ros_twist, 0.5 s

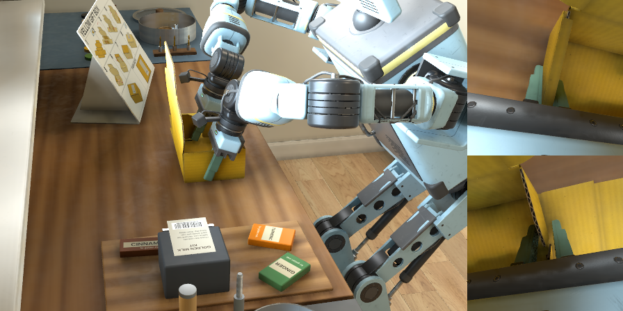R 539 -137 21, 40 -4 -92, -7 -100 1, 23. L 555 75 20, 37 -3 -93, -8 -100 0, 9. Base. Camera 899 1407 823, -26 -84 -48, -96 28 2

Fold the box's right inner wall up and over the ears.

right_twist: {linear: {x: -0.004, y: -0.026, z: 0.181}, angular: {x: 0.01, y: 0.05, z: -0.02}}
right_gripper: {position: 0.023}
left_twist: {linear: {x: 0.000, y: 0.000, z: 0.007}, angular: {x: 0.00, y: 0.00, z: 0.00}}
left_gripper: {position: 0.008}
cmd_vel: {linear: {x: 0.000, y: 0.000}, angular: {z: 0.000}}
